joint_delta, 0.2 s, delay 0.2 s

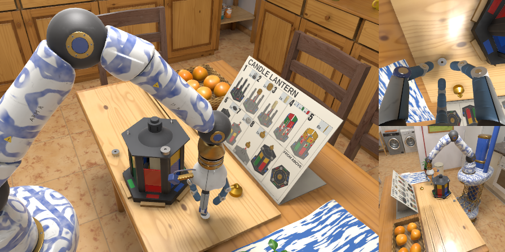R joints 18 37 -17 102 15 43 -68, 461 -241 79, -1 1 -100, 90 43 -1, 39, tips 0 -27 146, 24 14 147, -24 14 146. Torso joints 499. Base. Camera -13 -537 763, 63 48 -61, 62 -78 3

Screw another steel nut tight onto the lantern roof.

R499530500507521462473499t500501500i500500500m500500500
